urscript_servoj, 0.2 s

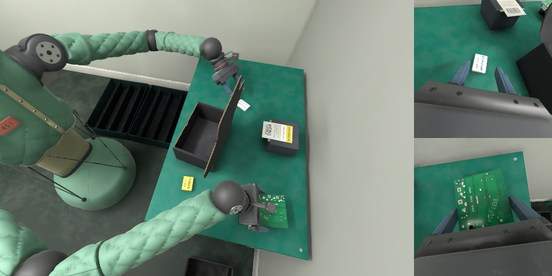R joints 83 10 -76 64 -124 64 33, 1074 116 44, 60 23 -77, 37 -93 1, 110. L joints 25 64 -8 109 -112 63 5, 806 534 66, 74 -24 -62, -31 -95 0, 56. Torso joints 458. Base. Camera 937 -53 733, -20 42 -88, 90 44 1
servoj([1.4436, 0.1810, -1.3224, 1.1185, -2.1621, 1.1091, 0.5825]) # right
rq_move(0) # right
servoj([0.4425, 1.1198, -0.1455, 1.9058, -1.9572, 1.1000, 0.0835]) # left
rq_move(126) # left
set_torso([0.458])
set_base([0.000, 0.000, 0.0000])

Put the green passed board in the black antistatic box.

servoj([1.4421, 0.1814, -1.3188, 1.1162, -2.1569, 1.1063, 0.5806]) # right
rq_move(12) # right
set_base([0.000, 0.000, 0.0002])
